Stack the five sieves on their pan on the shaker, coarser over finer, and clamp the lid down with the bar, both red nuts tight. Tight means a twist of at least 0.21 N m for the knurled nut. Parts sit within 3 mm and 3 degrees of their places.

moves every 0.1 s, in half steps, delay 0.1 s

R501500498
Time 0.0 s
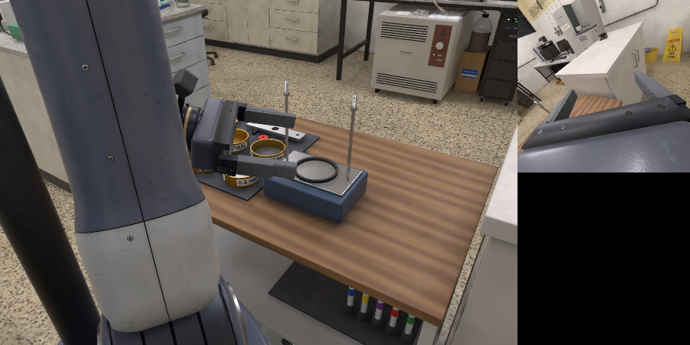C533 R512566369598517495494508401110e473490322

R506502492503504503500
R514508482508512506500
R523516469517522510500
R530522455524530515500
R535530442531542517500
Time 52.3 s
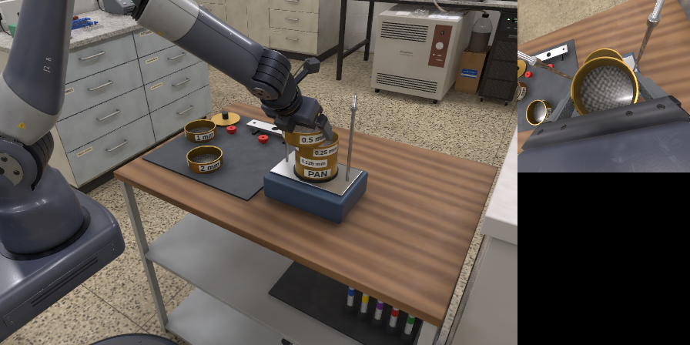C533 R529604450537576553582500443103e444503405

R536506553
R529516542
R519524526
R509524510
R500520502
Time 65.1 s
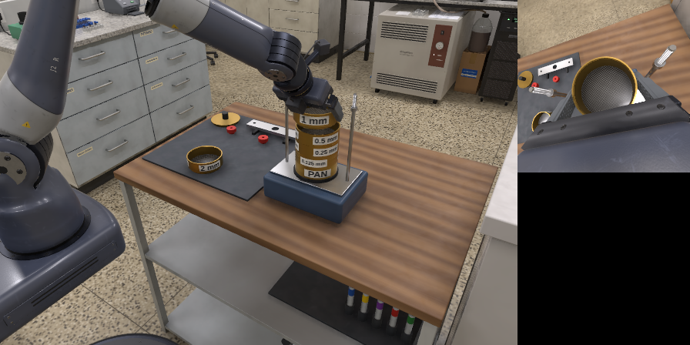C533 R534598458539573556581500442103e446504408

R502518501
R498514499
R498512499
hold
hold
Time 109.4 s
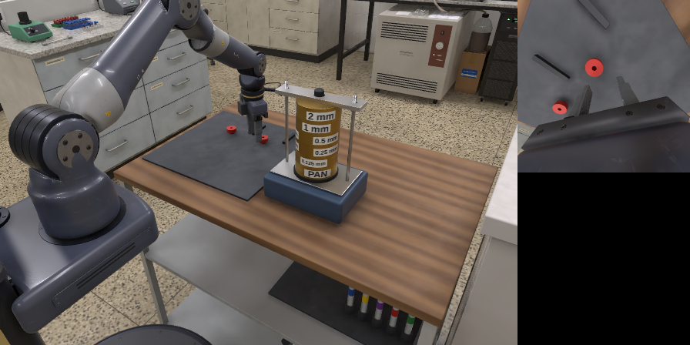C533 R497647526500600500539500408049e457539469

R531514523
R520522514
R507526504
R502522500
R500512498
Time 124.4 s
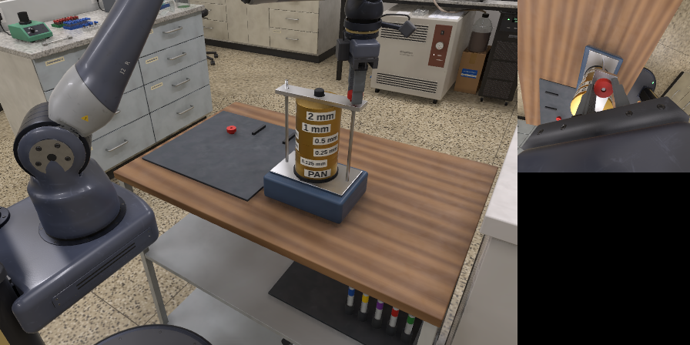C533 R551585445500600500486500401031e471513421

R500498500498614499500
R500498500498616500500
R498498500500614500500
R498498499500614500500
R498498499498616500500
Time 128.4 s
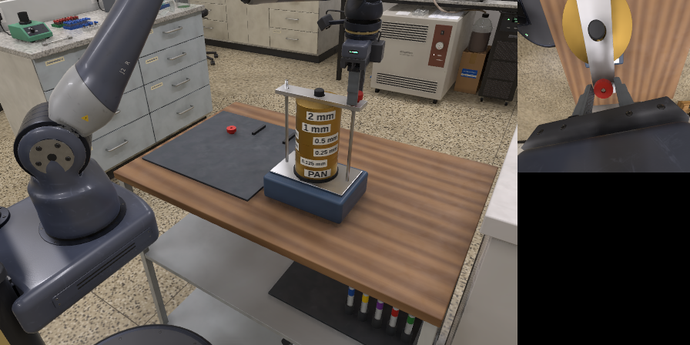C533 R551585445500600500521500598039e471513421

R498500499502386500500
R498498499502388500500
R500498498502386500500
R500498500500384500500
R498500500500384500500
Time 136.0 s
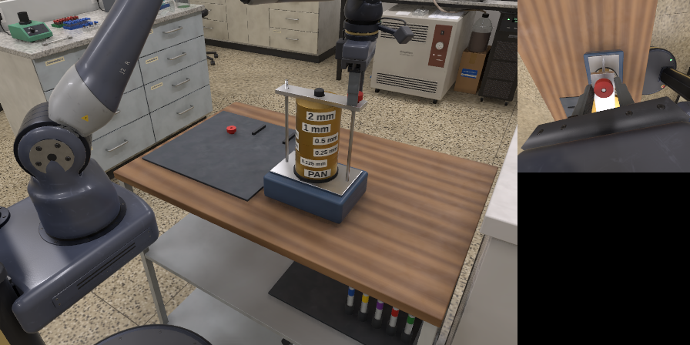C533 R551585445500600500480500402039e471513421

R500498498502478500500
R500498500
hold
hold
R500498500500548500500
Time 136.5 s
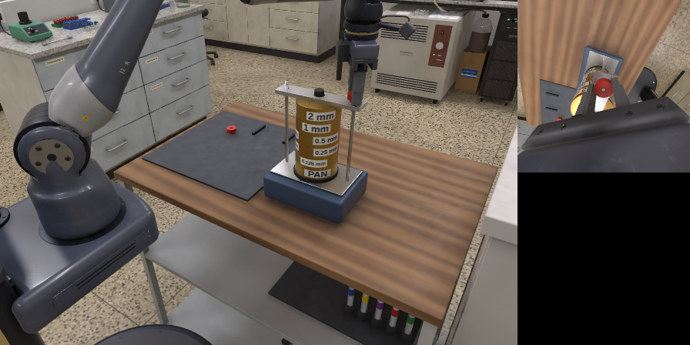C533 R551585445500600500500500400031e471513421

R500498500500596500500
R500498500498614500500
R500498500498614500500
R500498498498616500500
R500498498498618500500
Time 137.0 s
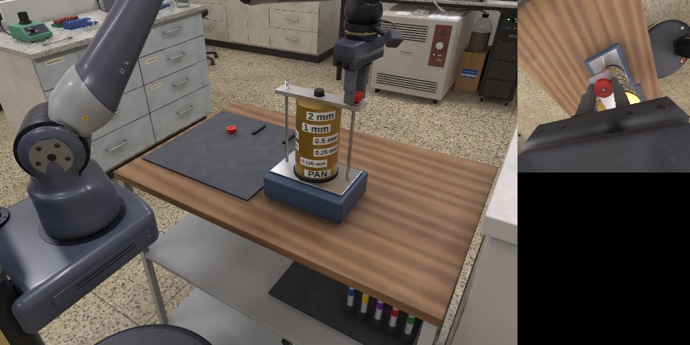C533 R551585445500600501415500447031e471513420

R498498499498616500500
R498498499498612500500
R498498499498614500500
R498498499499614502500
R498498499499614502500
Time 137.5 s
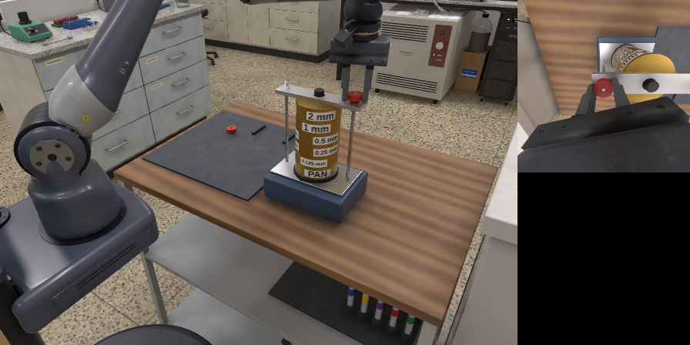C533 R551585445500600500414500551031e471513421

R498498499500616500500
R496498499500614500500
R496498499500614500500
R496498499498614500500
R496498499499616502500
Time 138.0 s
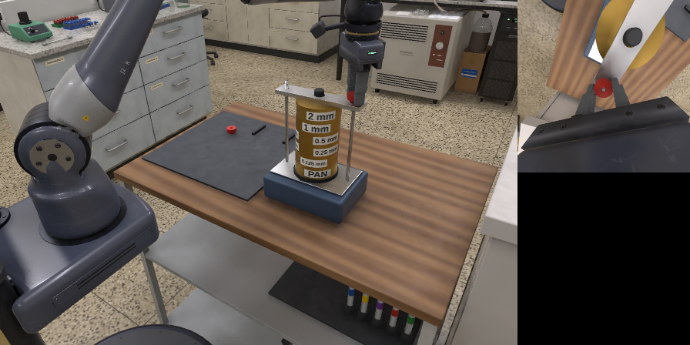C533 R552585445500600500506500600031e471513421

R496498499498614500500
R496498501498614500500
R496498501500614500500
R496498501500614500500
R496498501500614500500
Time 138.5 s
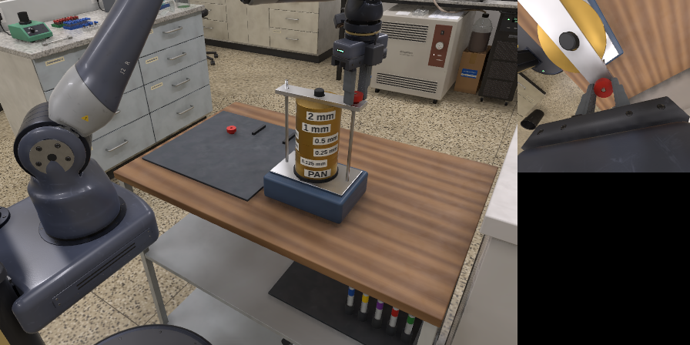C533 R551585445500600500591500541031e471513420

R496498501500616500500
R496498501499614502500
R498498500499614502500
R499498502500612500500
R499498502500606500510
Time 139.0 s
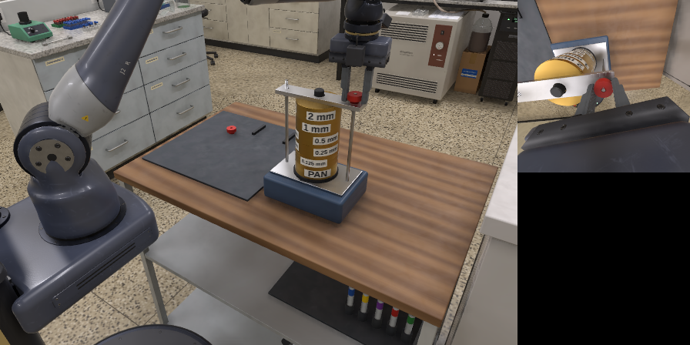C533 R551586445500600500578500437031e471513421

R499498502500566500508
hold
hold
R500500498500492500500
R500500498500452500500
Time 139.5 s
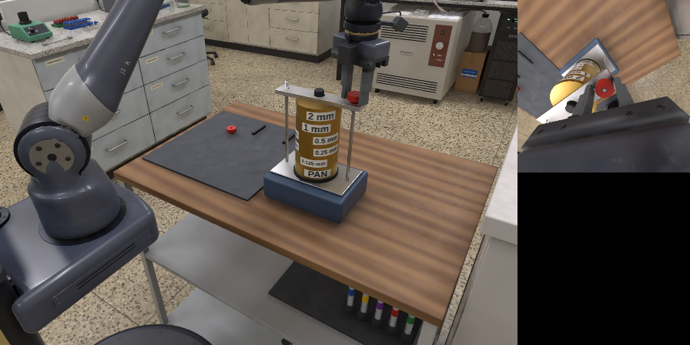C533 R551586445500600500559500419039e471513421

R498498499502408500500
R498498499502390500500
R498498499502386500500
R498498499502386500500
R498498499502384500500
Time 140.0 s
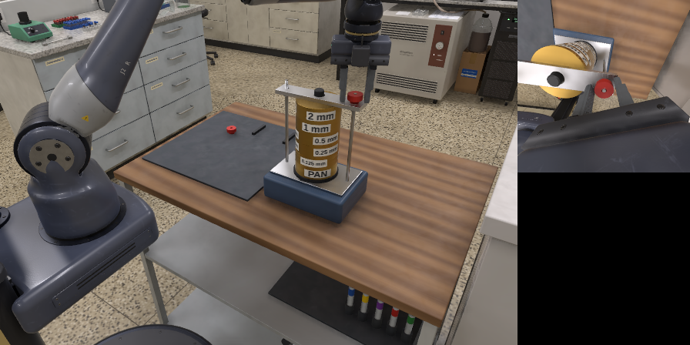C533 R551585445500600500600500505039e471513421

R500498498500386498500
R500500498500386498500
R498498500502384500500
R498498500502386501500
R498498499500386500500
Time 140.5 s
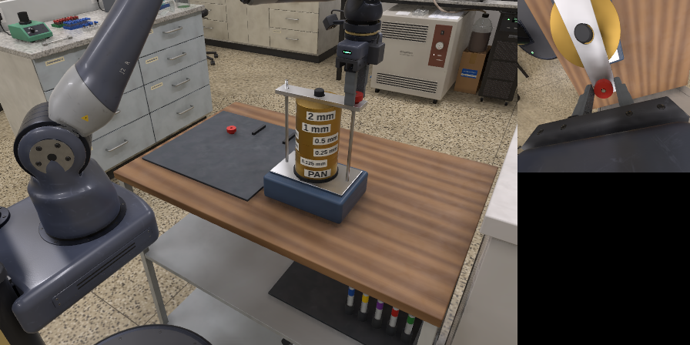C533 R551585445500600500541500591039e471513421

R498500499500386500500
R498498499502384500500
R500498498502388500500
R500498498500386500500
R498500500500386500500
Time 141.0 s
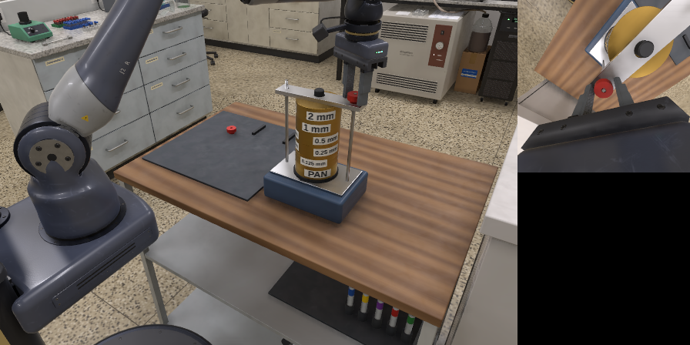C533 R551585445500600500438500579039e471513421

R498500500502386500500
R498498499502384500500
R498498499502388500500
R498498499500386500500
R500498498500384498500
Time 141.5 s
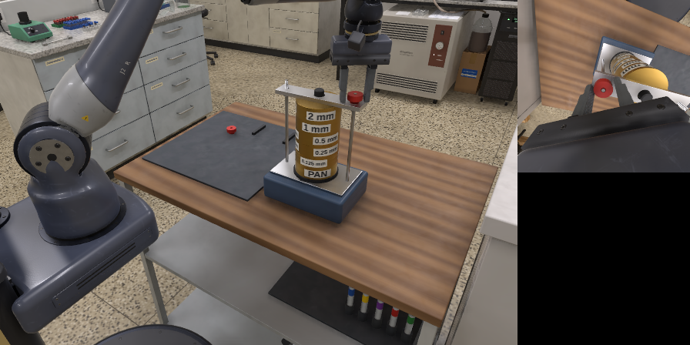C533 R551586445500600500402500482039e471513421

R500498500502386500500
R498498500502386500500
R498500499502384500500
R498498499502384500500
R498498499502394500484
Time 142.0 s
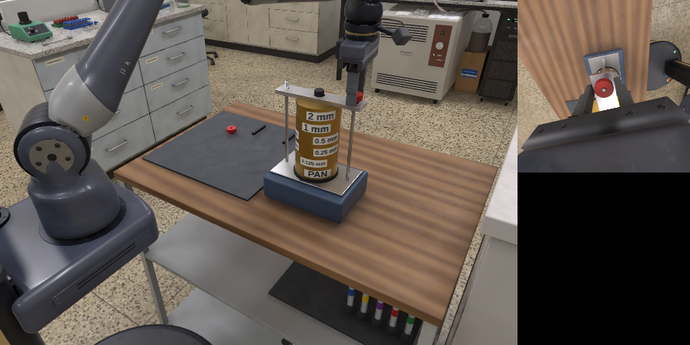C533 R551586445500600500471500404039e471513421

R498498499500434498500
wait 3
R498498500500500500492
hold
hold
R498498500500542500500
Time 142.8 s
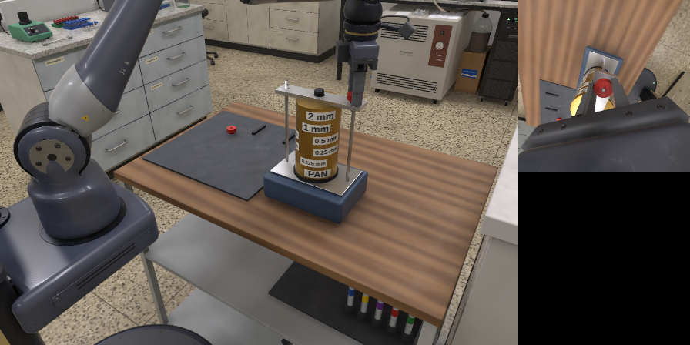C533 R551585445500600500500500400031e471513421

R500500500500584500500
R500500500500596500500
R498498500498598500500
R498498500498598500500
R498500499498598500500
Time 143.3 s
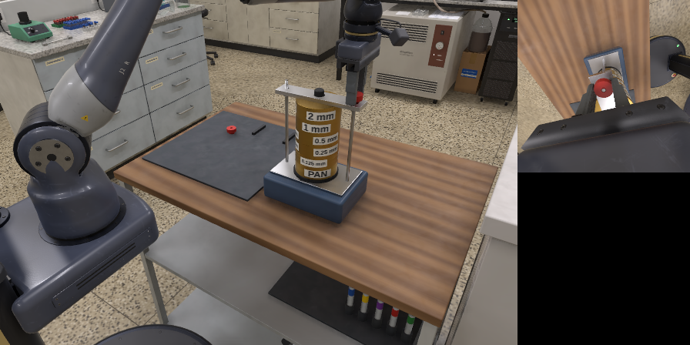C533 R551586445500600500429500429031e471513421

R498500499500598500500
R498500499500598502500
R498500499500598502500
R498500499498598500500
R498500499499598502500
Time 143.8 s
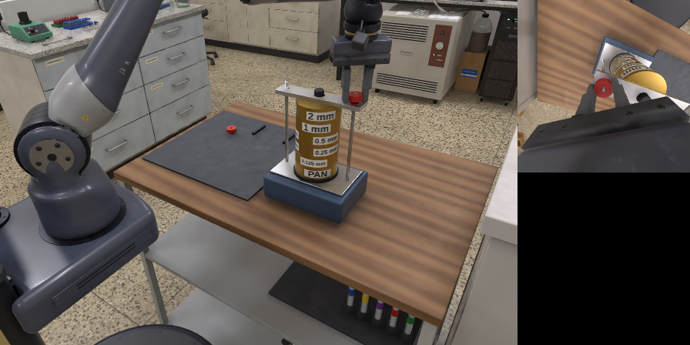C533 R551586445501600501401501515030e471513421

R498500499499598502500
R498500499499600502500
R496500499500598502500
R496500499500598500500
R496500499500596500500
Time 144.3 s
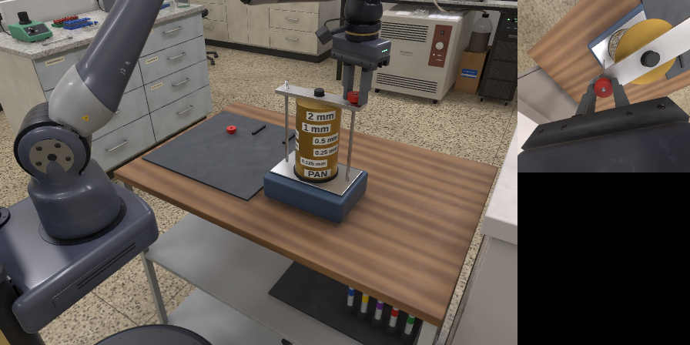C533 R551586445501600500454500589030e471513421

R496500499500586502500
R496500499500572502500
R496500499500564500500
R496500501500564500500
R496500501499566502500
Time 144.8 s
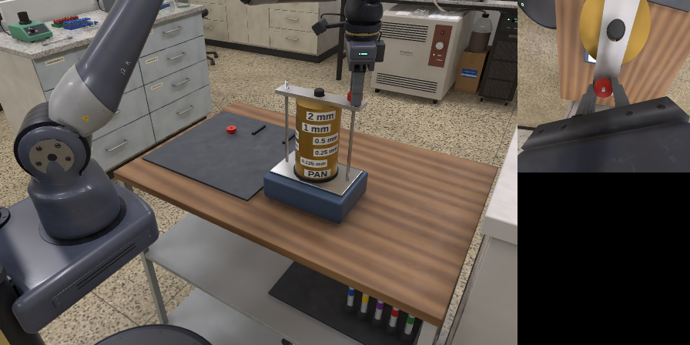C533 R551586445501600500525500597030e471513420

R496500501500562502500
R496500501500548500500
R498498500500498500500
hold
hold
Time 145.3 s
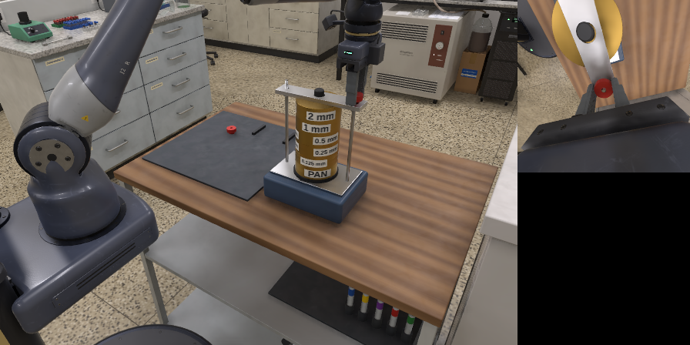C533 R551586445500600500553500585030e471513421

hold
hold
R498498499500520500500
R498498499500538500500
R498498499500530500500
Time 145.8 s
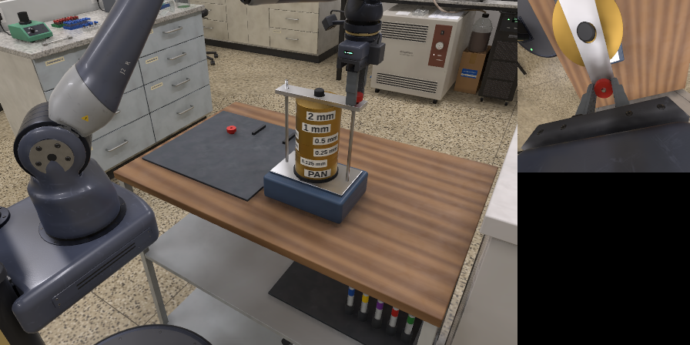C533 R551586445500600500563500578030e471513421

hold
hold
hold
R500498498500504500500
R500498498500504500518
hold
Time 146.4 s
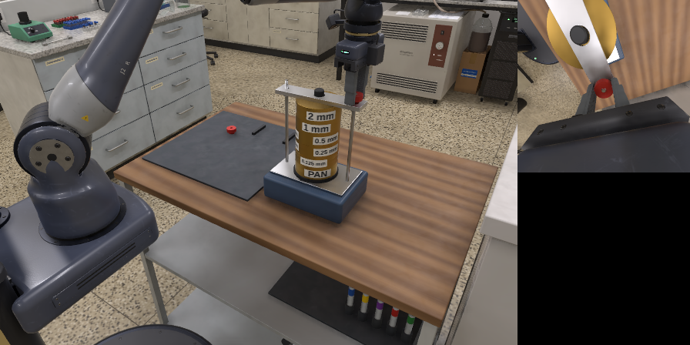C533 R551586445500600500567500574036e471513420

hold
hold
hold
hold
R491476498500492500500
R484452500500482500500
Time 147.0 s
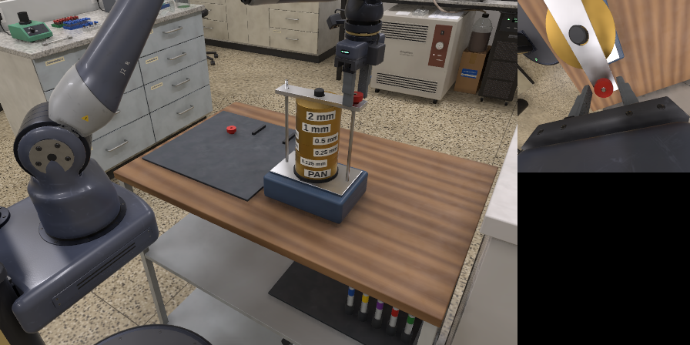C533 R551584445500600500566500575048e470513420

R468444514500464500500
R453454534500448500500
R438470559500432500500
R432488573502418500500
R429494579502412500500
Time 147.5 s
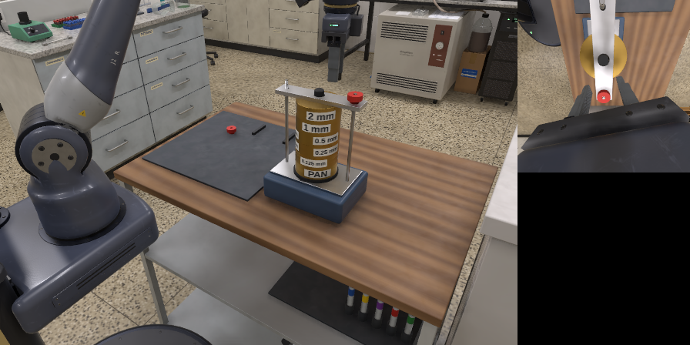C533 R538574457500600500516500599048e460505423

R431496579500414500500
R431496579500412500500
R429496579502410500500
R429500579502410501500
R432504577500412502500
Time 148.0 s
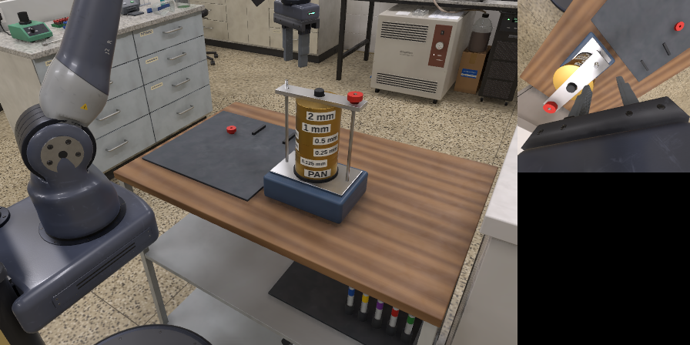C533 R519573480500600500436500577048e450502431

R432514577500412500500
R432526577502410500500
R437538571502414501500
R439548569500414502500
R444558563500416500500
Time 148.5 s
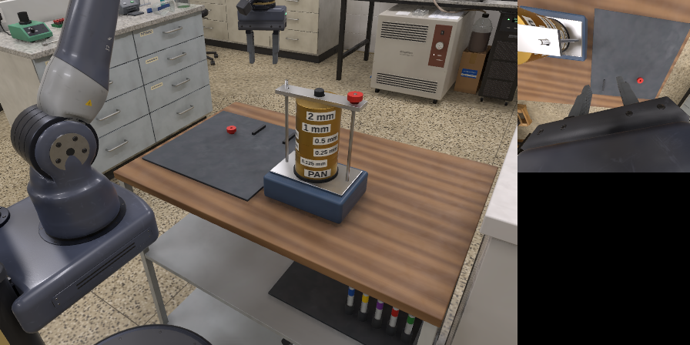C533 R501582501500600500400500503048e445504440

R449566558502418500500
R453574553502418501500
R455578550502418501500
R456582548502420500500
R458582547502420500500
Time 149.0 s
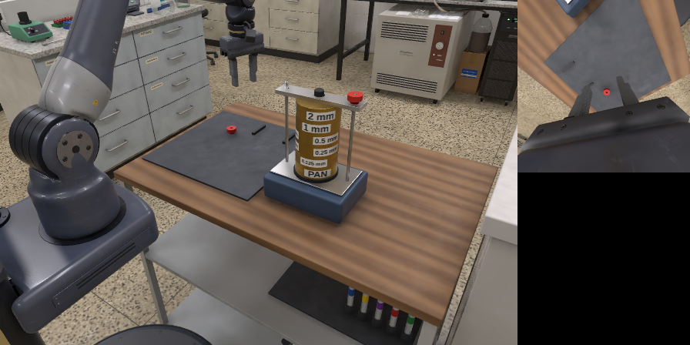C533 R488603517500600500427500432048e444511452

R458582547500420500500
R458582547502422500500
R456582548502420500500
R458580547502422501500
R458580547502422501500
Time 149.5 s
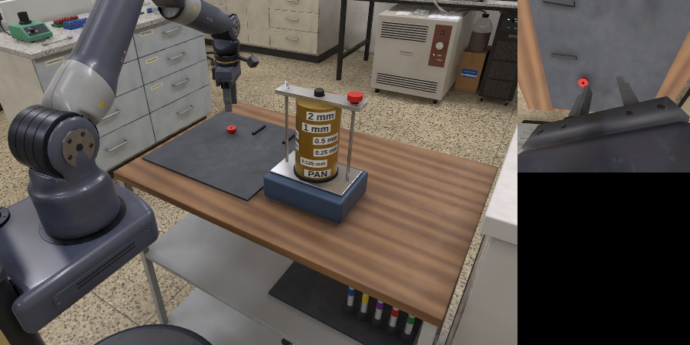C533 R476627531500600500495500400048e443523466

R460580545502424500500
R465572540502434500500
R473558532502446500500
R482538519502460500500
R490524511500472500500
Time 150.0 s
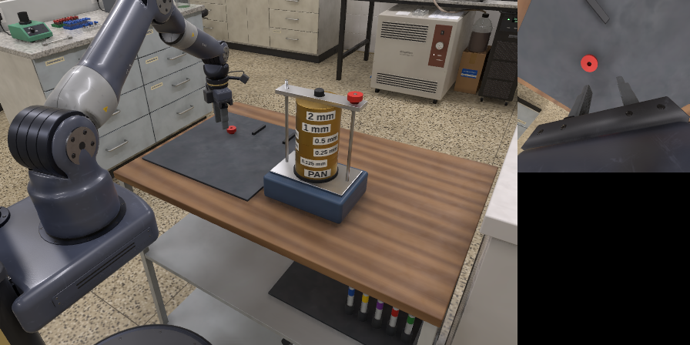C533 R467645541500600500550500413048e440537477

R495512505500482502500
R497506503500488502500
R498500500
hold
hold
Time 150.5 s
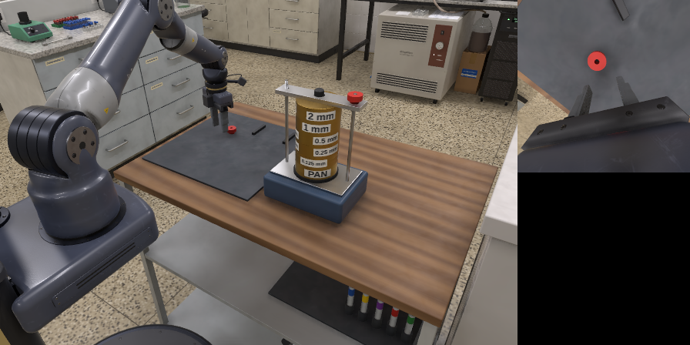C533 R466647542500600500558500419048e440539478

hold
R501498498
hold
R503498495
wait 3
R515500509
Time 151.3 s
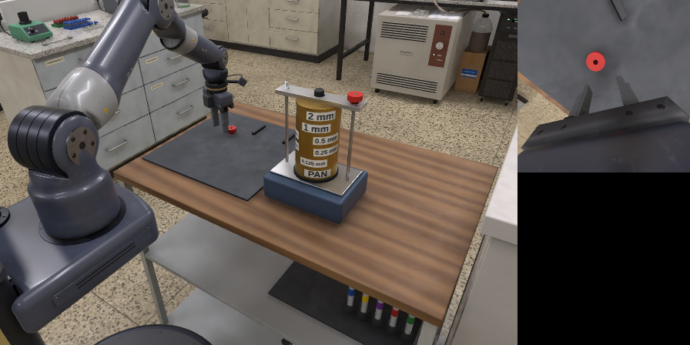C533 R467647542500600500558500419048e441539478

R530504519
R536510522
R534514520
R522520513
R507526504
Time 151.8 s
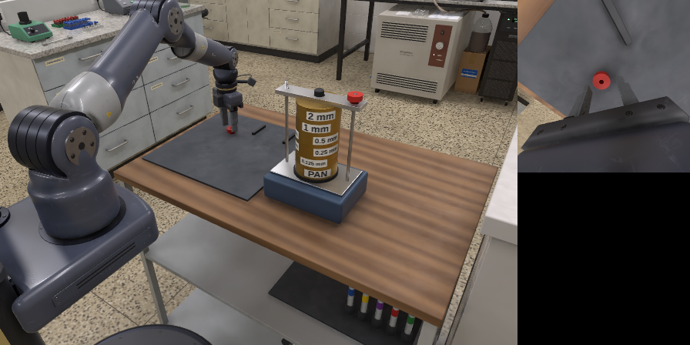C533 R475651547500600499558500419048e445549480

R500520500
R500510498
R500504498
hold
hold
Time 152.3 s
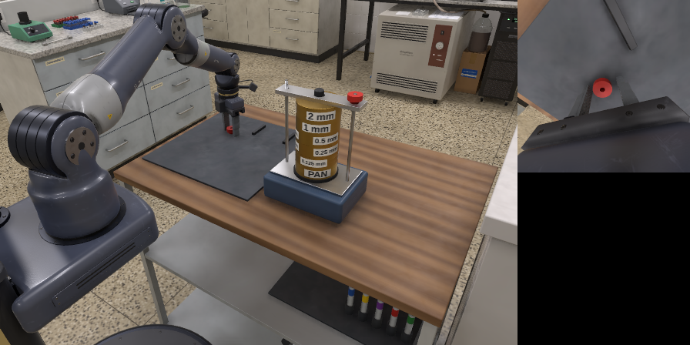C533 R475654547500600500558500419048e445551481

hold
hold
R501498498502500500477
hold
hold
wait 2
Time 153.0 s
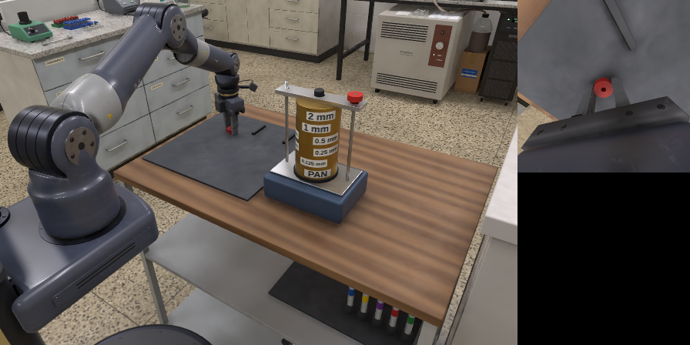C533 R475654548500600500558500419031e445551481

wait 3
R502476491
R504450484
R509428471500502500500
R516422457
R525420442500504500500
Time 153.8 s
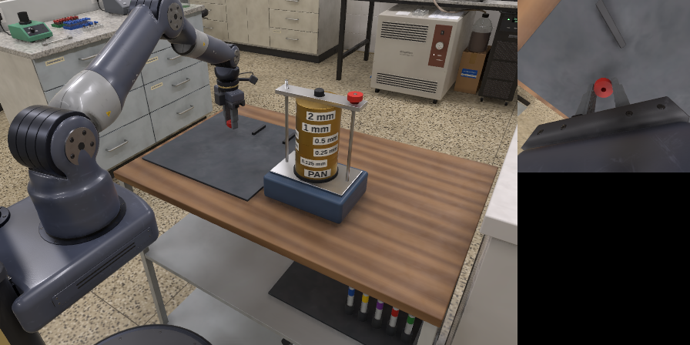C533 R476643543500600501558500418031e445538475

R528422431498506500500
R529424427498508500500
R529428427500508500500
R529426427500508500500
R529426427498508500500
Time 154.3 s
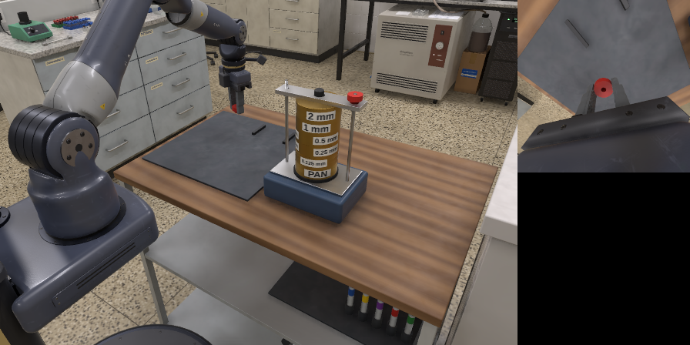C533 R484622525500600501552501415031e446518459

R528428429498508500500
R530426429500508500500
R529426427500508500500
R529426427498510500500
R528428429498510500500
